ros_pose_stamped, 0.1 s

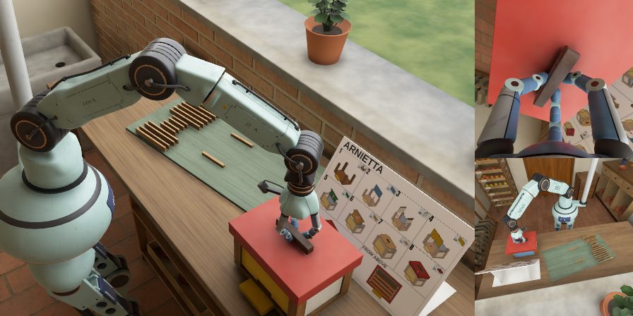R 496 -390 183, -1 -2 -100, 97 22 -1, 25, tips 0 -19 148, 17 12 146, -16 13 146. Base. Camera 81 -1082 1131, 27 70 -66, 93 -36 0
pose: {position: {x: 0.4960, y: -0.3899, z: 0.1827}, orientation: {x: 0.623, y: 0.782, z: -0.012, w: 0.005}}
gripper: {position: 0.0245}
thumb: {thumb_x: 0.0000, thumb_y: -0.0190, thumb_z: 0.1479}
index: {index_x: 0.0175, index_y: 0.0120, index_z: 0.1462}
middle: {middle_x: -0.0160, middle_y: 0.0131, middle_z: 0.1464}
base: {forward: 0.0000, left: 0.0000, turn_left: 0.000}

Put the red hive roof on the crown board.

pose: {position: {x: 0.4959, y: -0.3898, z: 0.1833}, orientation: {x: 0.623, y: 0.782, z: -0.012, w: 0.005}}
gripper: {position: 0.0449}
thumb: {thumb_x: 0.0000, thumb_y: -0.0320, thumb_z: 0.1459}
index: {index_x: 0.0275, index_y: 0.0180, index_z: 0.1452}
middle: {middle_x: -0.0260, middle_y: 0.0191, middle_z: 0.1454}
base: {forward: 0.0000, left: 0.0001, turn_left: 0.000}
